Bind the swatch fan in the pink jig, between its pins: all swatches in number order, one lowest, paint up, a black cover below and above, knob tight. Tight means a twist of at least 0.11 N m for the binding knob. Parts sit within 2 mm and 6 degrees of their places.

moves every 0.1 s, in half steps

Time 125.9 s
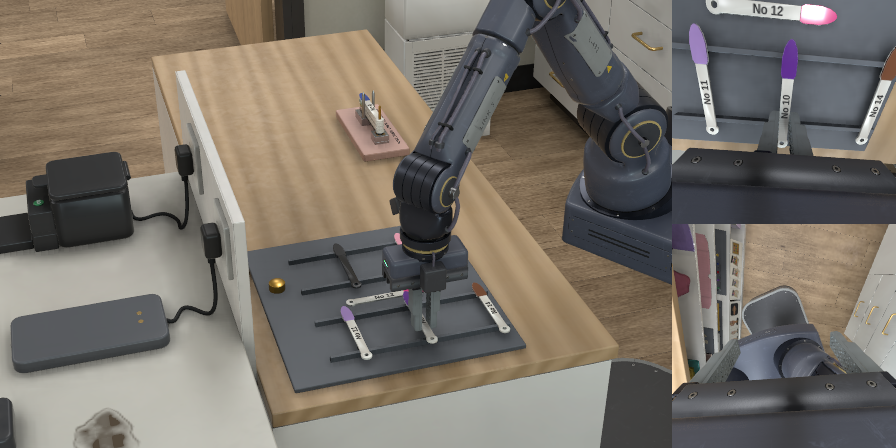C532 R635685748500600500586500552110e713626740 L528743574500600500596500526011e567633619

L494456582
L491470605
L491480614
L490486616
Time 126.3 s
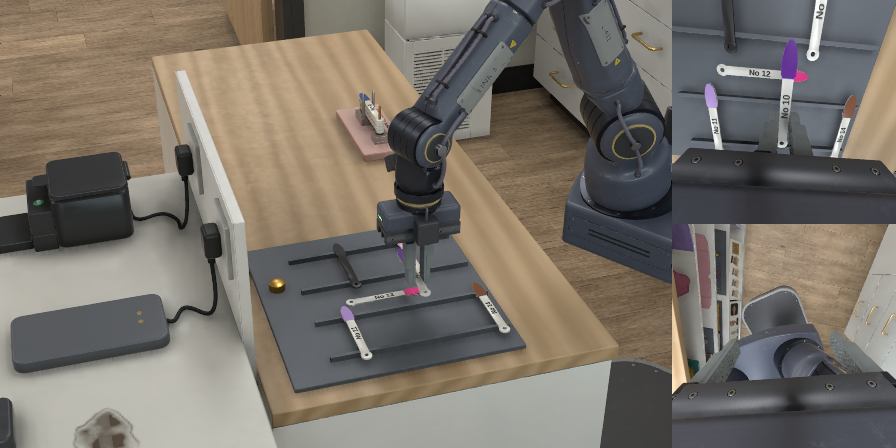C532 R635685748500600500586500552110e713626740 L527737593500600499596500526011e576626625

L489486618
L490486616
L492486617
L489484618
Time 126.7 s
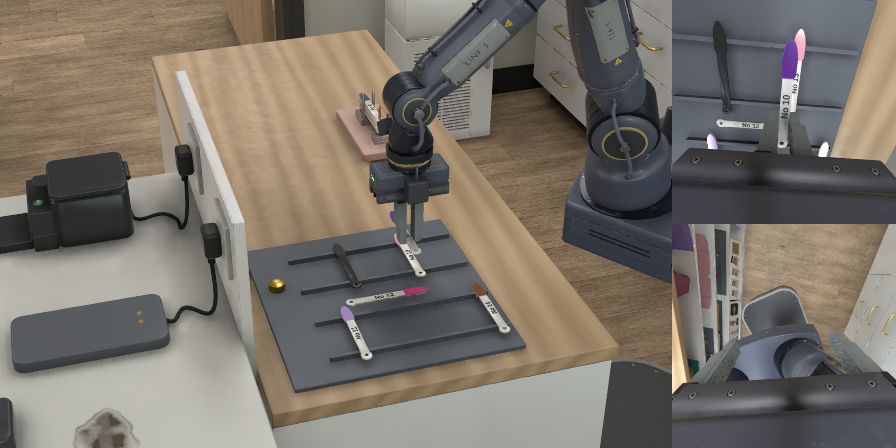C532 R635685748500600500586500552110e713626740 L525734614500600499596500526011e582623627

L489484618
L490486616
L491486614
L491486614
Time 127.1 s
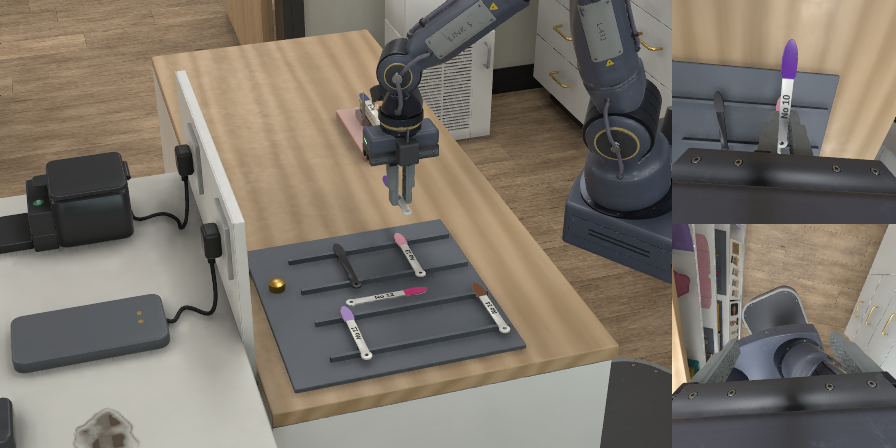C532 R635685748500600500586500552110e713626740 L523731638500600499596500526011e582623629

L489486618502498501500
L490486616
L491486614
L490486616
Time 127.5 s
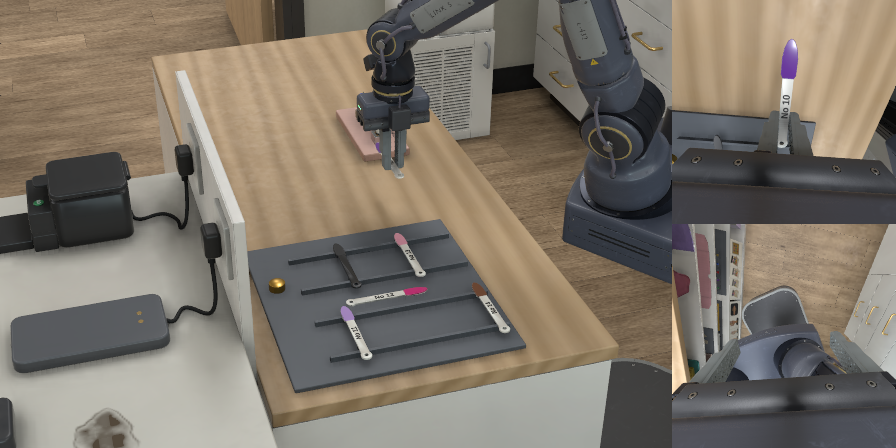C532 R635685748500600500586500552110e713626740 L520728665500600500596500527011e577624635

L489486613e467508555
L489488618e465512563
L490490616500500500500
L490492616
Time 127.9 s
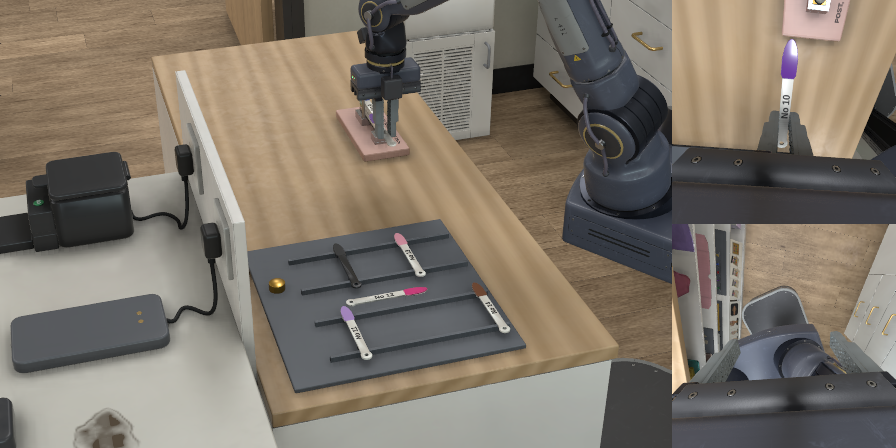C532 R635685748500600500586500552110e713626740 L518726689500600500596500527011e570626647

L490494616
L491496619
L489498613
L490498612
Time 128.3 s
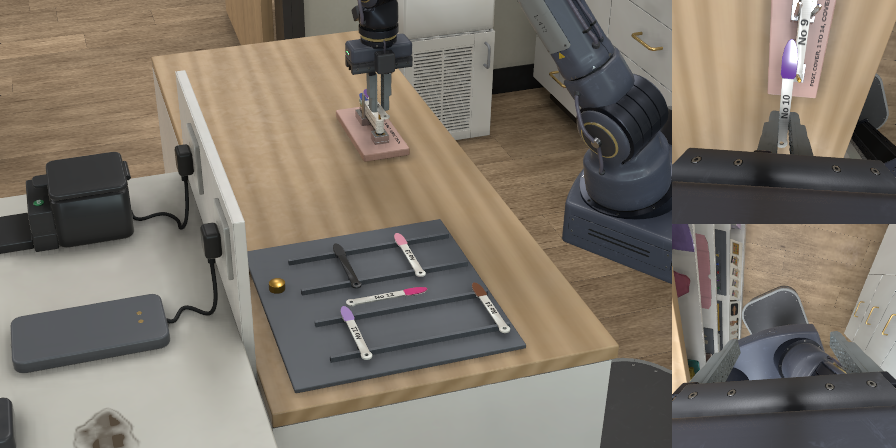C532 R635685748500600500586500552110e713626740 L516725713500600500596500527011e564631662

L492500604
L494510578
L495518545
L498514517
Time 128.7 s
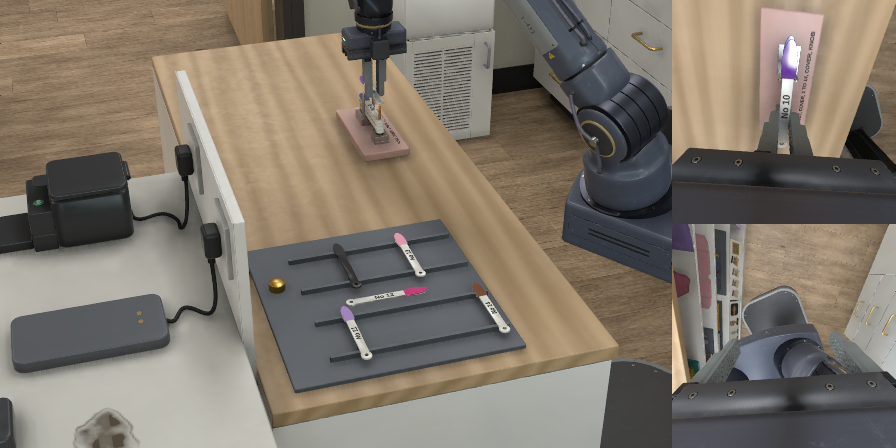C532 R635685749500600500586500552110e713626740 L514727729500600499596500527011e560638674

hold
hold
hold
hold
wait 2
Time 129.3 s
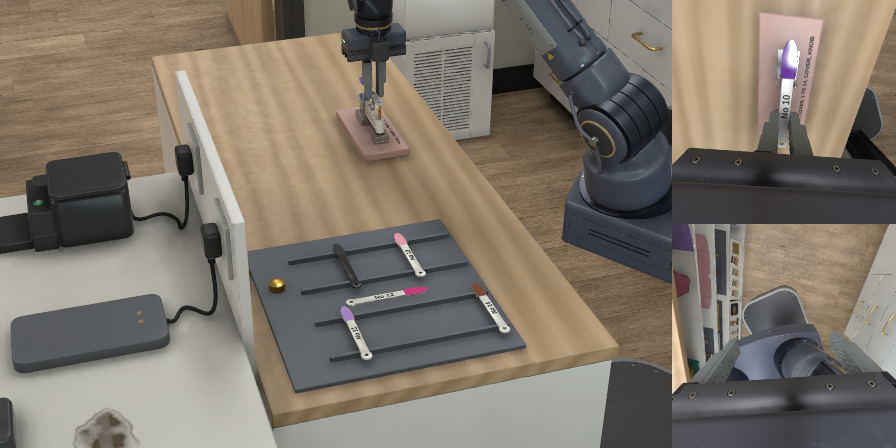C532 R635685748500600500586500552110e713626740 L514728730500600500596500527011e560638674

L502500496
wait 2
L501498498
hold
L501500498
L500504500
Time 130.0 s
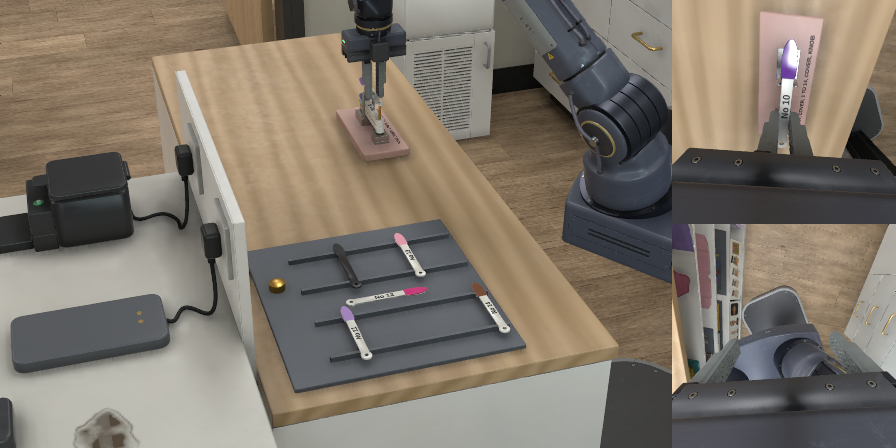C532 R635685748500600500586500552110e713626740 L514728730500600500596500527011e560638674

L500510500
L500516500
L501524498
L501534498
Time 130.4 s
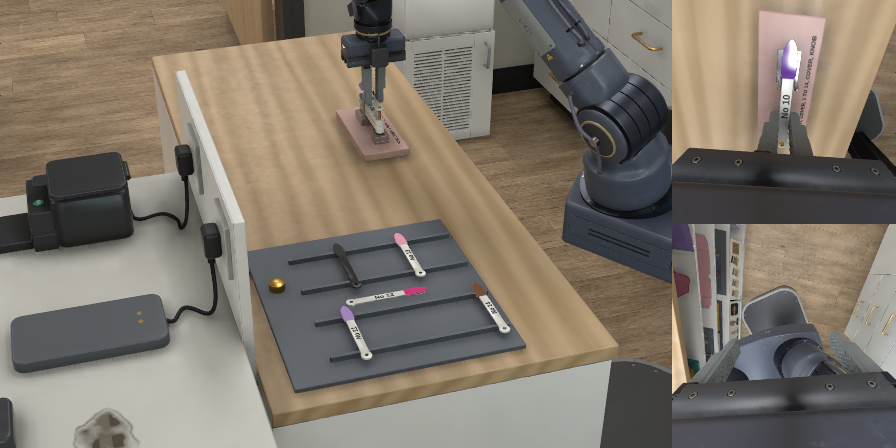C532 R635685748500600500586500552110e713626740 L514731730500600500596500527011e559639675

L502532496500498500510
L501518498500498500506
L501504498500500500500
hold
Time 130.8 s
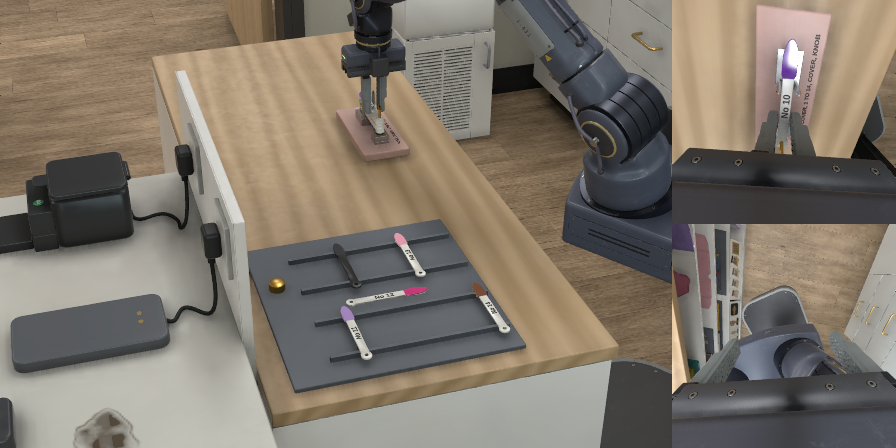C532 R635685748500600500586500552110e713626740 L514736730500600500596500528018e558641676

hold
hold
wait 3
L501474498
L502452492
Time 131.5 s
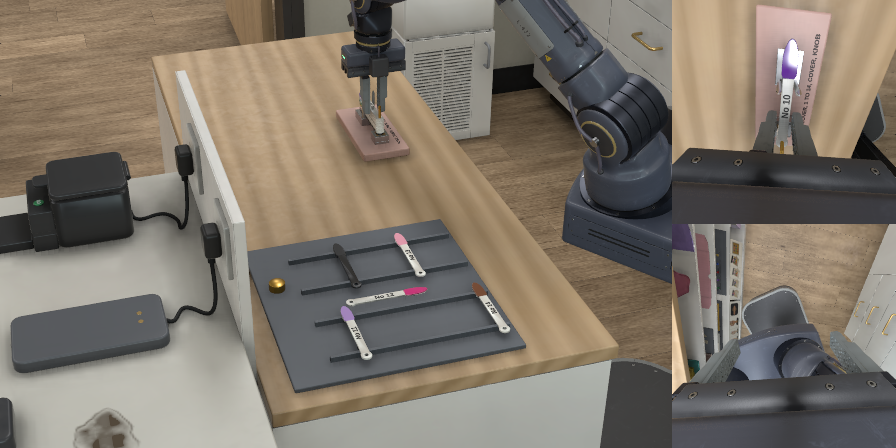C532 R635685748500600500586500552110e713626740 L514736730500600500596500528018e558640676

L499438466
L498446434
L496466403
L497488388
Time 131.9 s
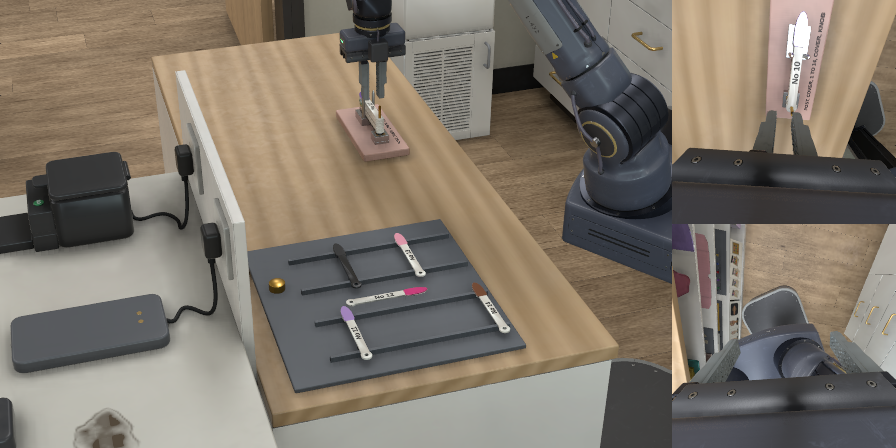C532 R635685748500600499586500552110e713626740 L514725722500600500596500528018e562634666

L496504381
L496506381
L497508384
L496508385
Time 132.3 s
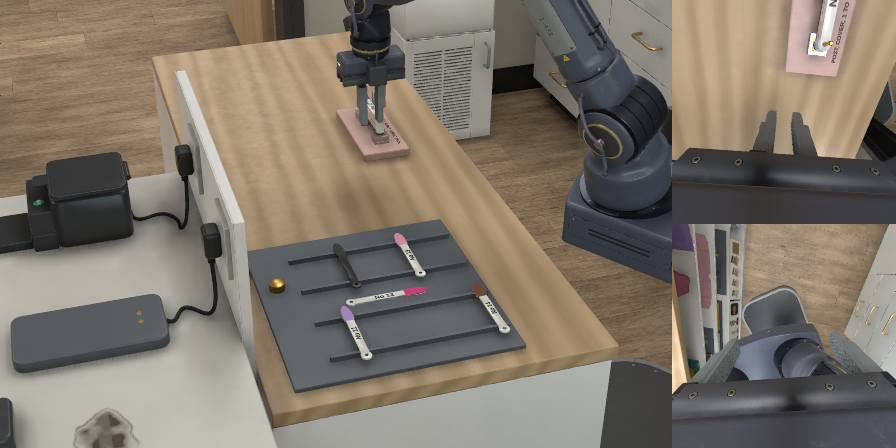C532 R635685748500600499586500552110e713626740 L512725698500600500596500528018e565629652

L496510381
L497508384
L497508384
L498508382
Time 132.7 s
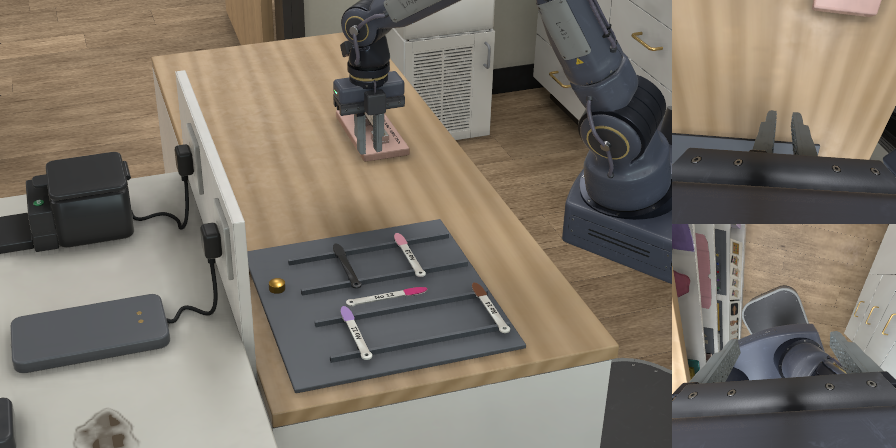C532 R635685748500600499586500552110e713626740 L511728671500600500596500528018e569627641

L497508384
L497508384
L497510384
L497510384
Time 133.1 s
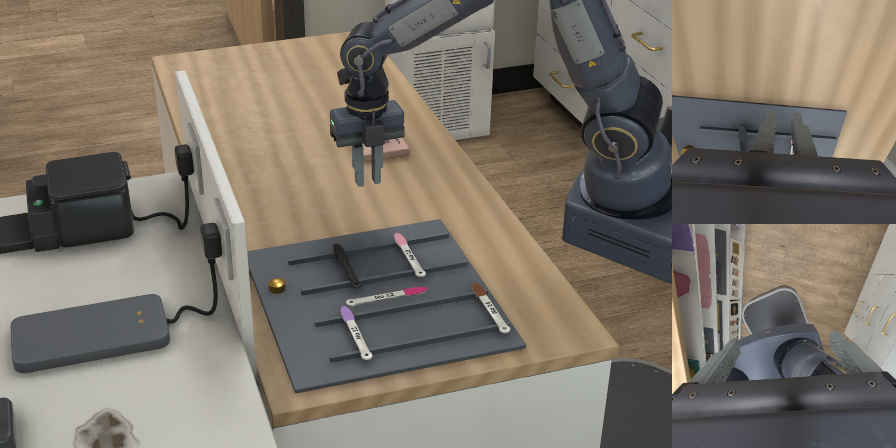C532 R635685748500600500586500552110e713626740 L510730648500600500596500528018e572626634

L495508383
L496508385
L498508386
L497508384
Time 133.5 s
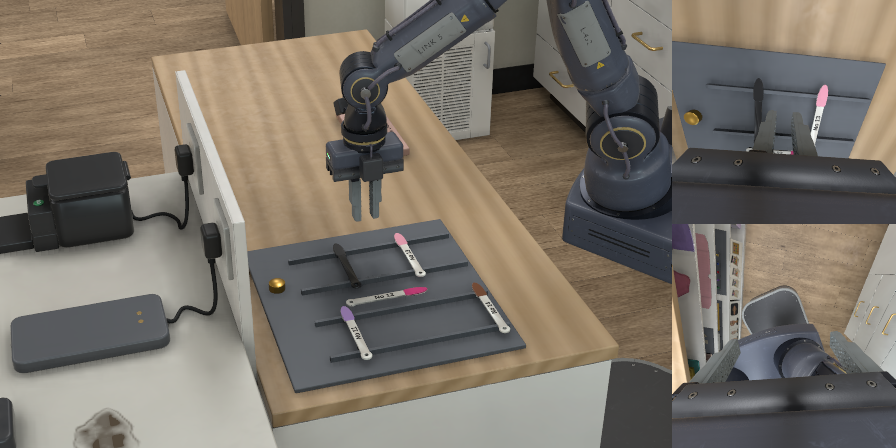C532 R635685748500600500586500552110e713626740 L508732624500600500596500528018e572627630

L497508384
L497508384
L496510385
L496508385
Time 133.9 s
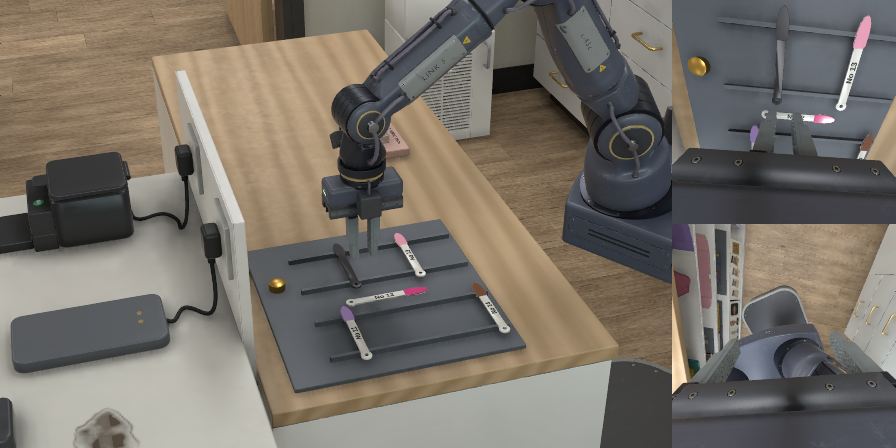C532 R635685748500600500586500552110e713626740 L507734600500600500596500528018e567631625

L496508385
L497508384
L498512391
L498518402
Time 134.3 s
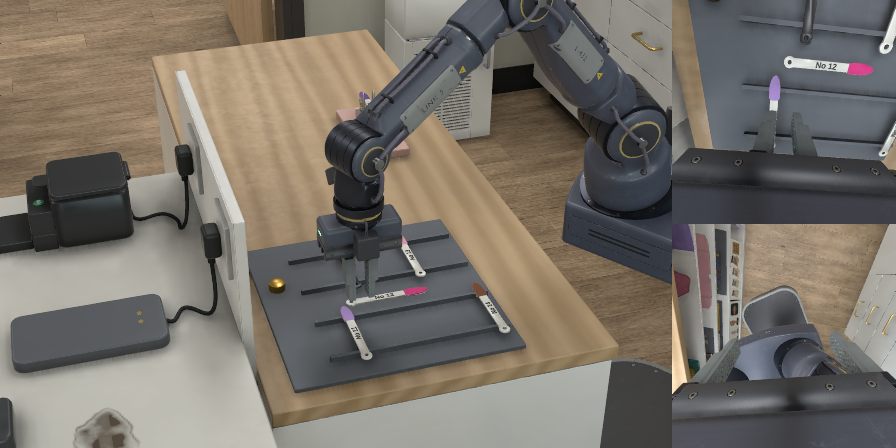C532 R635685748500600500586500552110e713626740 L506736579500600500596500528018e560639618

L499528432
L499534466
L499524488
hold
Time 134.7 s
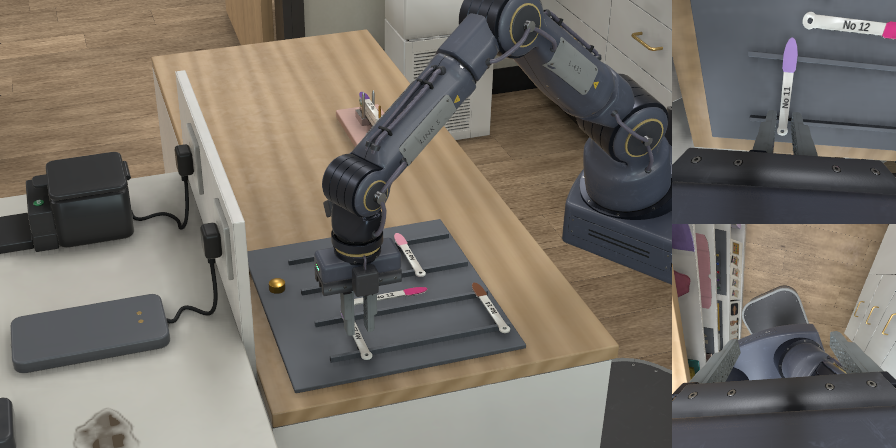C532 R635685748500600500586500552110e713626740 L505742567500600500596500528018e556645613

L502498501
hold
hold
hold
L503498504
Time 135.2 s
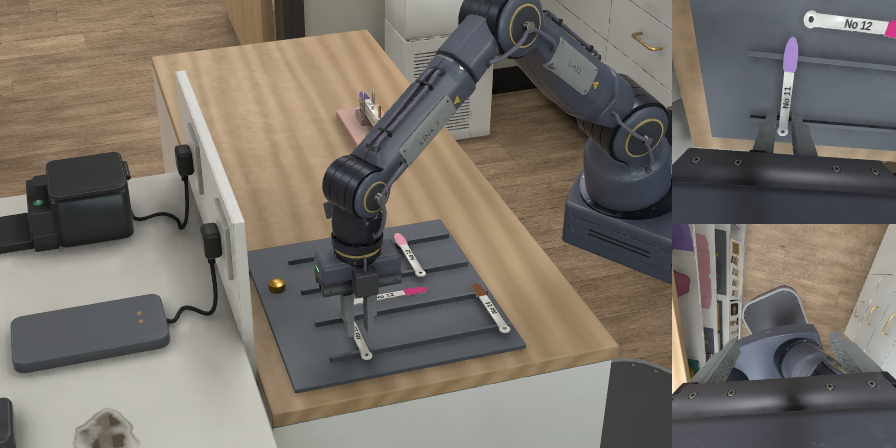C532 R635685748500600500586500552110e713626740 L505742567500600500596500528018e556645613

hold
hold
hold
L503510504502502501500
L503520504
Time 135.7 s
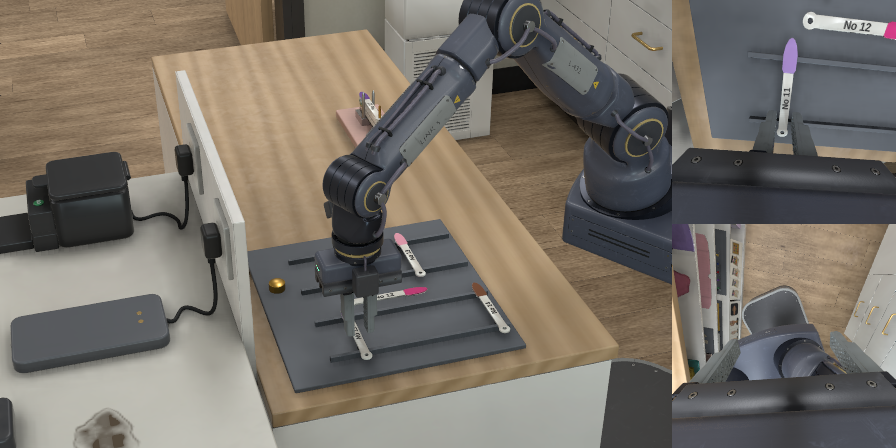C532 R635685748500600500586500552110e713626740 L505742567500600500596500528018e556645613

L504526502
L502520501
L502512501
L502504501
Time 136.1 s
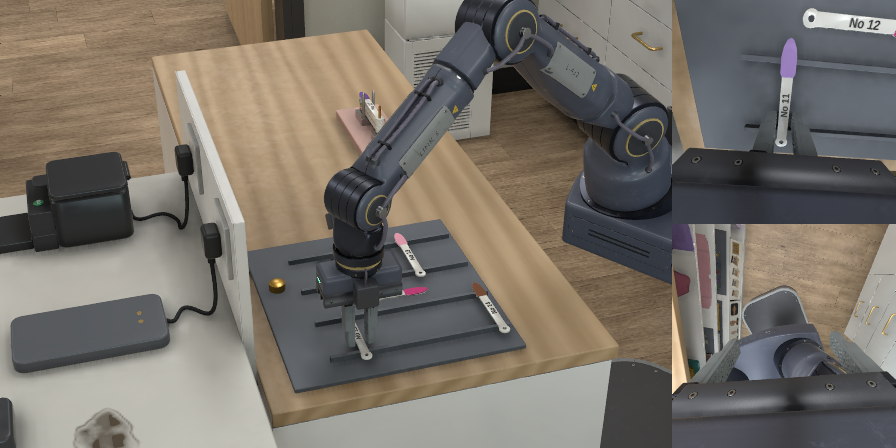C532 R635685748500600500586500552110e713626740 L505748568500600501596500527018e555647612

hold
L502498501500500500491
hold
hold
hold
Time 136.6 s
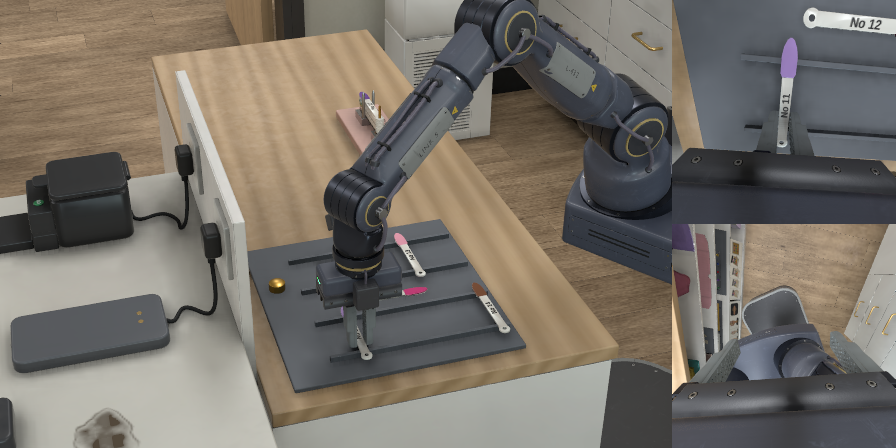C532 R635685748500600500586500552110e713626740 L505748568500600501596500527012e554647612

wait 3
L502498501500500500497
hold
hold
L503476504
L503454513
L503444542
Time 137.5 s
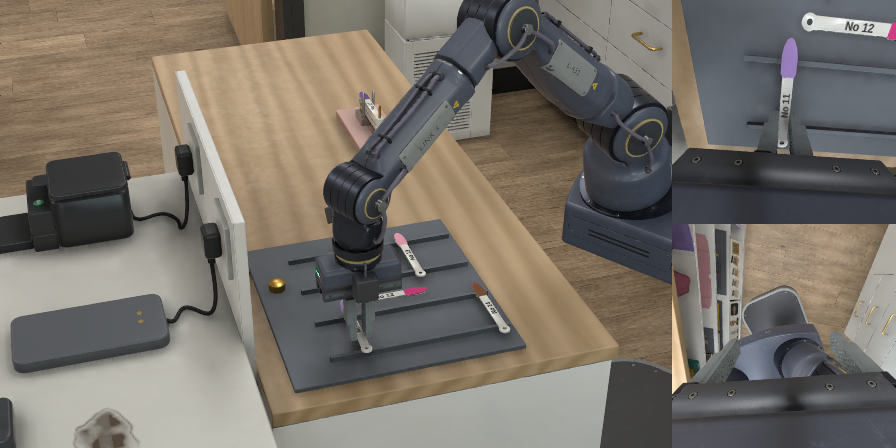C532 R635685748500600500586500552110e713626740 L505744569500600501596500527011e556645613

L506454575
L506468602
L507480609
L507486614
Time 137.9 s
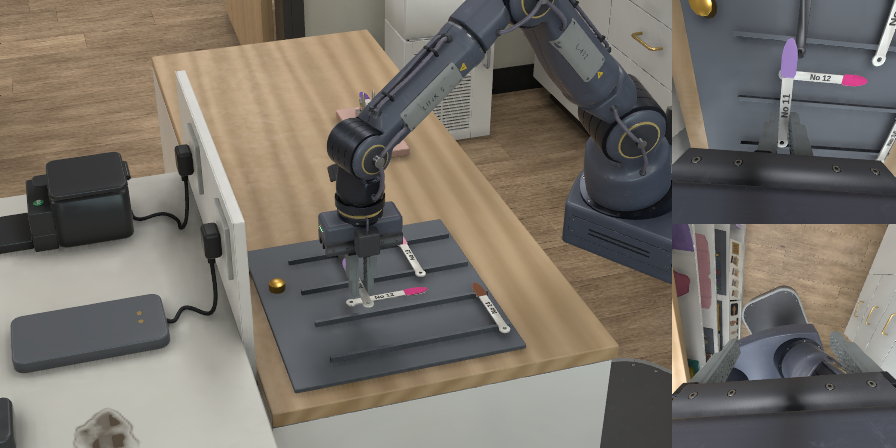C532 R635685748500600500586500552110e713626740 L506737584500600500596500527011e563636621

L509486615
L507486614
L508486612
L508486612
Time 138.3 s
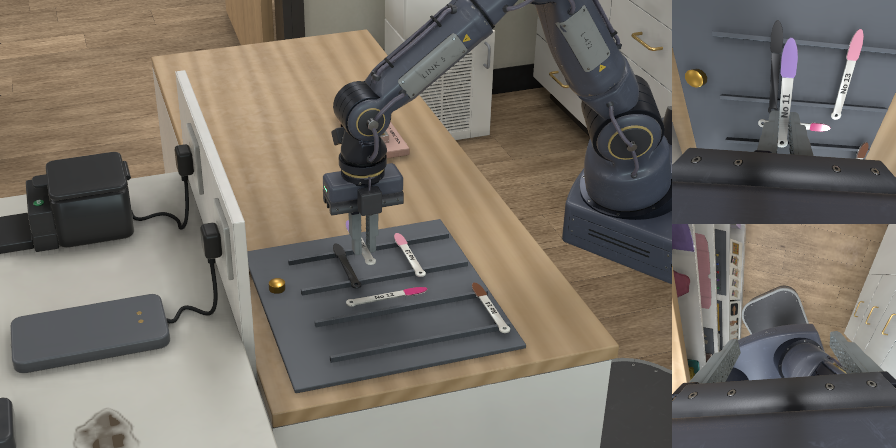C532 R635685748500600500586500552110e713626740 L508734610500600500596500527011e569629627

L507486609
L507486614
L507486614
L507486614500500500500
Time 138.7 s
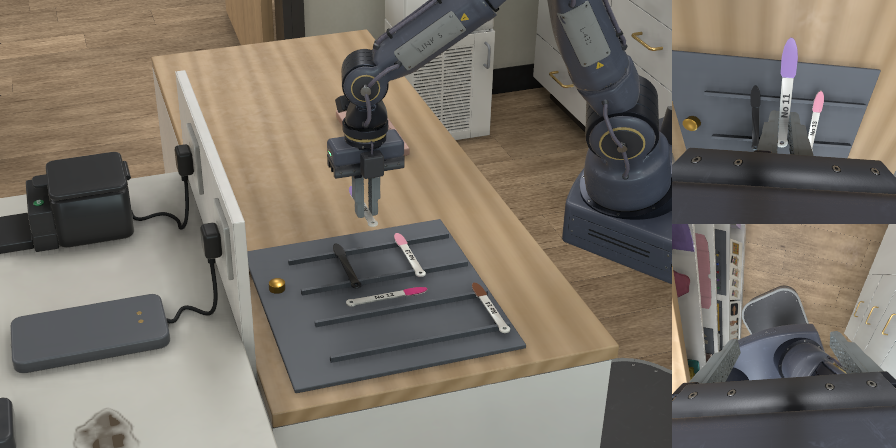C532 R635685748500600500586500552110e713626740 L509732633500600500596500527011e572627631

L508486612
L507486614
L506486611
L506486611
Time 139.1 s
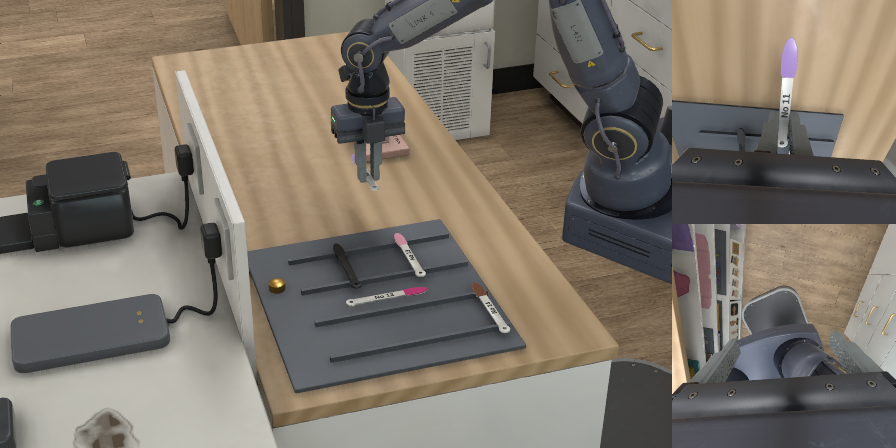C532 R635685748500600500586500552110e713626740 L510729656500600500596500527011e572626635

L508486612
L507488609e483504545
L506488611500498500500
L506490611
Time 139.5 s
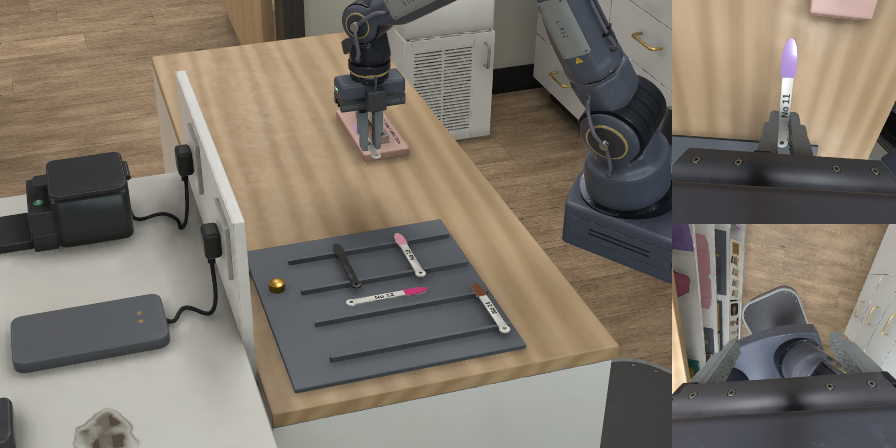C532 R635685748500600500586500552110e713626740 L512727679500600500596500527011e569627644

L506490611
L507492614
L506494611
L507498614
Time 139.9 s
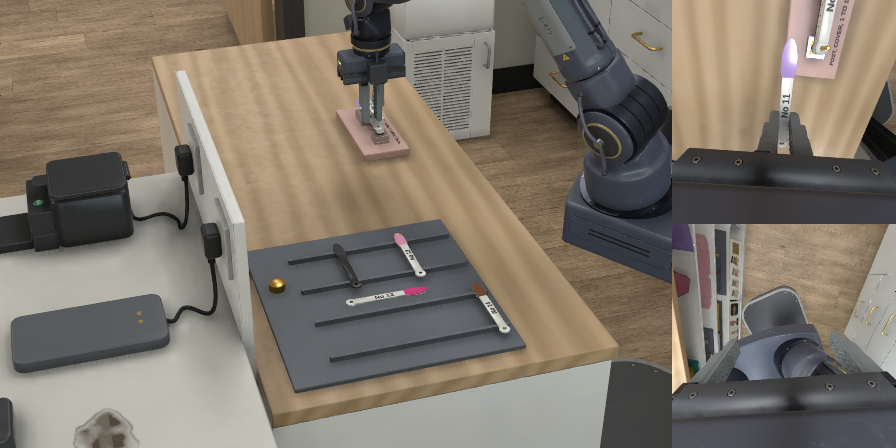C532 R635685748500600500586500552110e713626740 L513725702500600500596500528011e564630656

L506498611
L507498609
L506500598
L506510571
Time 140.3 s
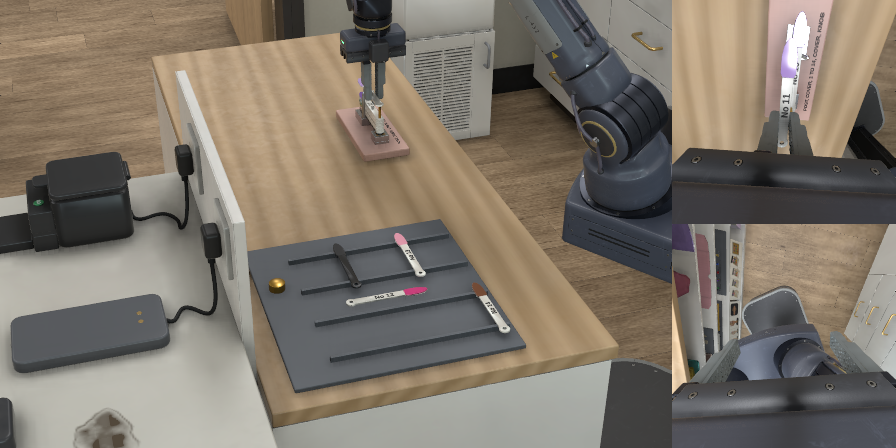C532 R635685748500600500586500552110e713626740 L514725724500600500596500528011e561635670

L503518542
L501514516
hold
hold
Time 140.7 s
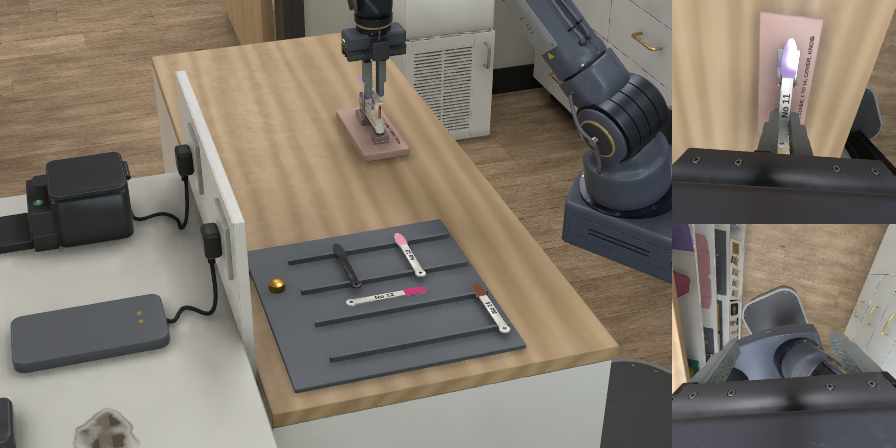C532 R635685748500600500586500552110e713626740 L514728730500600500596500528011e560638674

hold
hold
hold
L500500496
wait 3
L501502498
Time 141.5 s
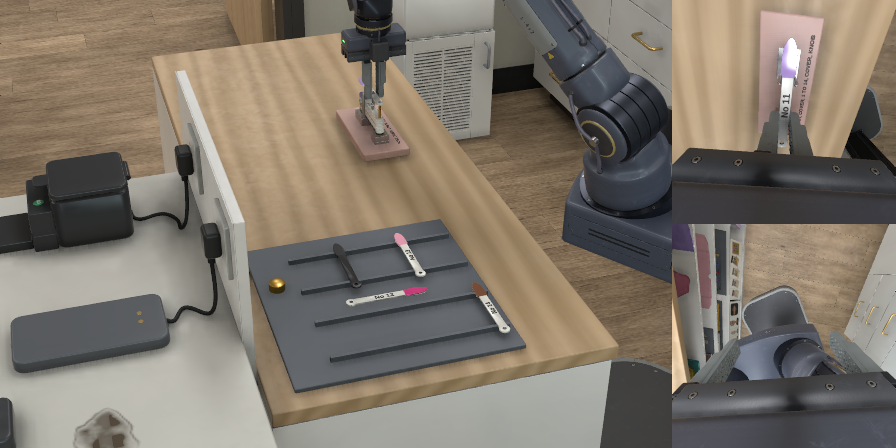C532 R635685748500600500586500552110e713626740 L514728730500600500596500528011e560638674

L501508498
L500514500
L500518500
L501526498
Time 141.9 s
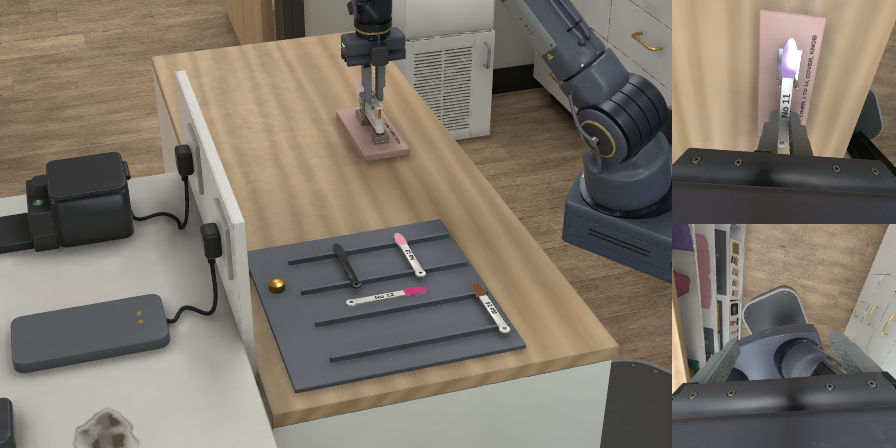C532 R635685748500600500586500552110e713626740 L514731730500600500596500528011e559639675

L504530497500500500507
L502526496
hold
hold
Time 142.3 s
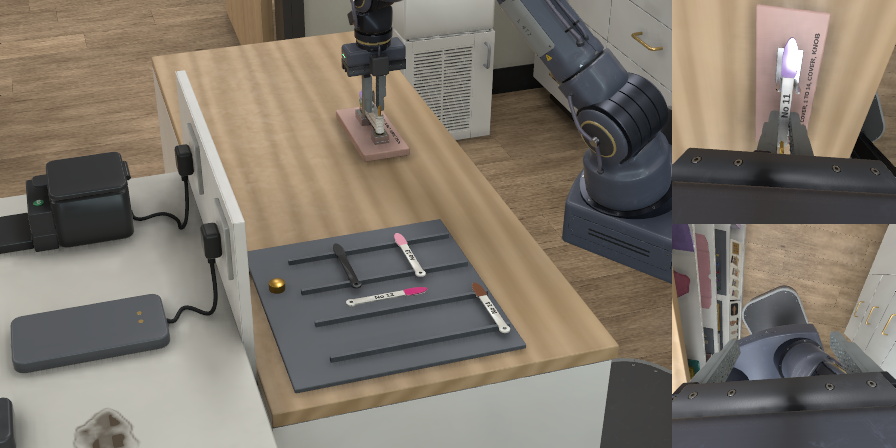C532 R635685748500600500586500552110e713626740 L514735730500600500596500528018e558640676

hold
hold
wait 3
L501476498
L501454494500502500500
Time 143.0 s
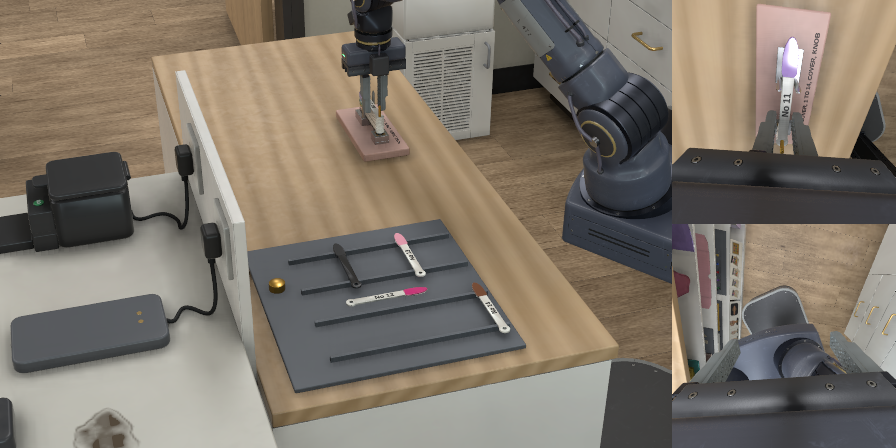C532 R635685748500600500586500552110e713626740 L514734730500600500596500528018e559640676

L501442467500510500500
L500448435500518500500
L499468405500528500500
L498490394500536500500
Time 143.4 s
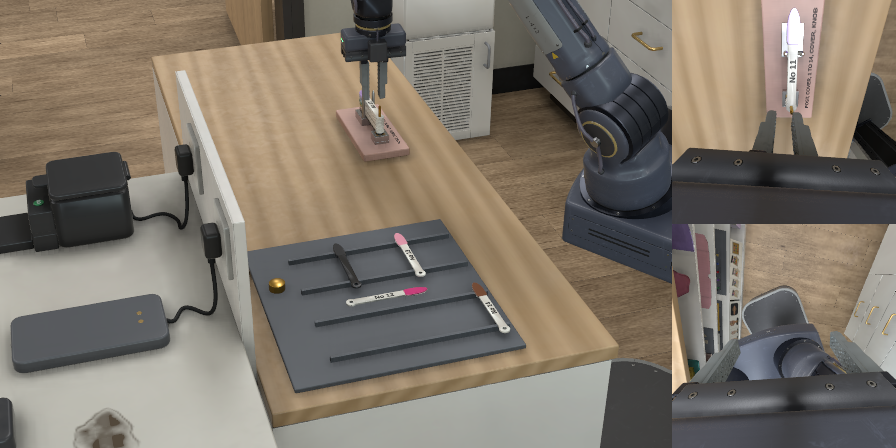C532 R635685748500600499586500552110e713626740 L514725721500600500598500520018e562634665

L499504387500540500500
L499508389500538500500
L499510389500536500500
L499512389498538499500
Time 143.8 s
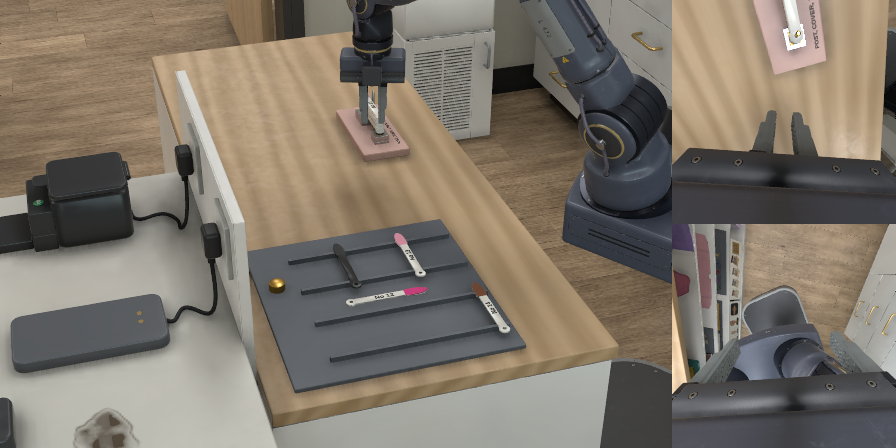C532 R635685748500600499586500552110e713626740 L513726696500600500599500489018e565629650

L501512388498538499500
L500512390500538500500
L501512388500538500500
L499512387500540500500
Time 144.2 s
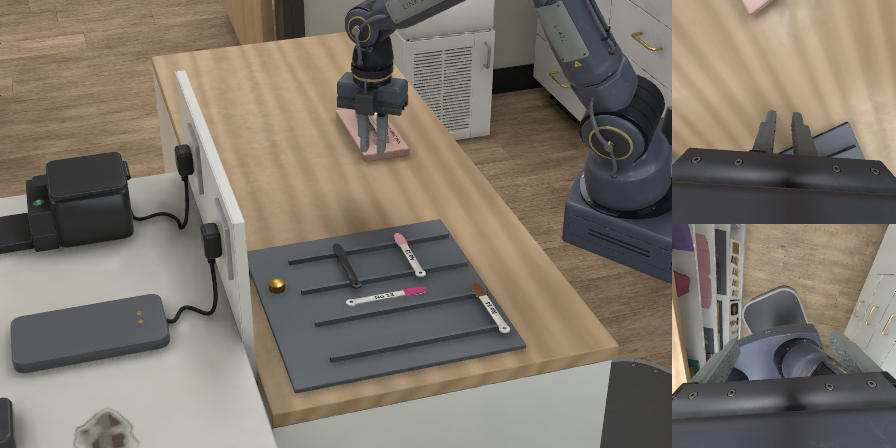C532 R635685748500600499586500552110e713626740 L513728676500600500594500466018e569627639

L499512387500540500500
L499512392500538500500
L500512390500538500500
L499512387499540502500
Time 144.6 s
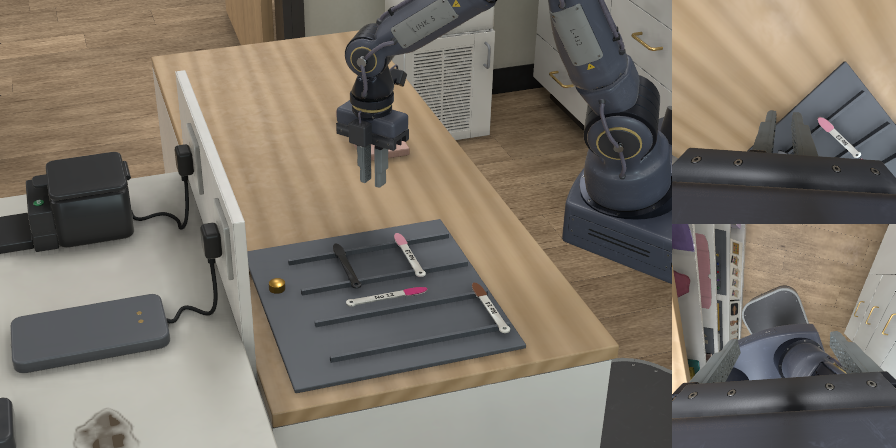C532 R635685748500600500586500552110e713626740 L512732651500600500579500439018e572627631

L500512386499540502500
L500512390500538500500
L499512387500538500500
L499512389500540500500
